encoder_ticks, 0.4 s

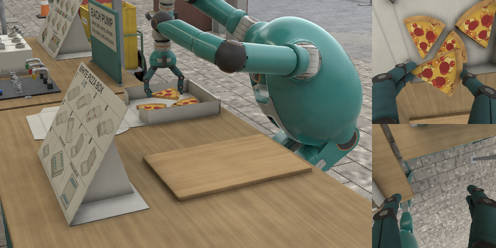R joints 146 88 -86 115 -71 113 -30, 438 -307 171, -1 -28 -96, -6 -96 28, 126, tips 0 -75 145, 12 73 147, -12 74 147. L joints 126 56 -69 92 -79 100 -118, 541 100 96, 1 0 -100, -100 8 -1, 87, tips 0 58 145, 12 -43 146, -12 -48 146. Torso joints 303. Base. Camera 907 1736 647, -24 -90 -37, -96 26 0
3714,3046,1065,3352,1244,3328,1708,126,0,-75,145,12,73,147,-12,74,147,3482,2682,1264,3096,1147,3191,702,87,0,58,145,12,-43,146,-12,-48,146,303,0,0,2048

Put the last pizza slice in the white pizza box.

3714,3047,1065,3352,1244,3327,1708,126,0,-75,145,12,73,147,-12,73,147,3518,2511,1257,2999,1130,3185,740,70,0,46,146,12,-33,145,-12,-37,146,303,0,0,2048
